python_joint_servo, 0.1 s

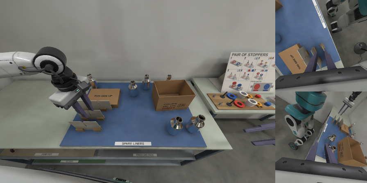R joints -24 81 25 92 -46 97 -117, 329 -377 987, -8 78 -62, 89 34 31, 30. L joints 116 69 -113 128 -82 85 -41, 351 283 954, 0 0 -100, -99 14 0, 30. Torso joints 362. Base. Head 9 45. Camera 150 13 1333, 70 11 -71, 15 -99 0
right.servo_j([-0.412, 1.420, 0.433, 1.601, -0.806, 1.691, -2.041])
right.gripper.move(0.030)
left.servo_j([2.018, 1.199, -1.975, 2.228, -1.435, 1.484, -0.719])
left.gripper.move(0.030)
torso.move(0.362)
base.move(0.000, 0.000, 0.000)
head.move(0.154, 0.787)

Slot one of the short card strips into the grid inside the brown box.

right.servo_j([-0.407, 1.438, 0.344, 1.569, -0.679, 1.643, -2.000])
left.servo_j([2.006, 1.306, -1.995, 2.246, -1.488, 1.504, -0.631])
